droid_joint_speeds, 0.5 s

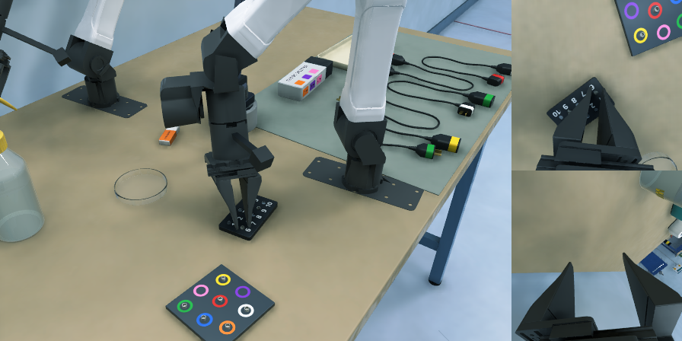R joints -10 -35 139 37 83 36, 309 -297 112, 64 2 -77, 53 72 45, 75. L joints 53 -2 135 49 110 -83, 271 186 24, 25 23 -94, 69 -72 0, 16. Camera 744 481 517, -70 -40 -58, -50 87 0

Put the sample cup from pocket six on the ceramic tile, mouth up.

[0.00, 0.00, 0.00, 0.00, 0.00, 0.00, 0.00, 0.00, 0.01, 0.01, -0.03, 0.01, 0.00, 0.84]
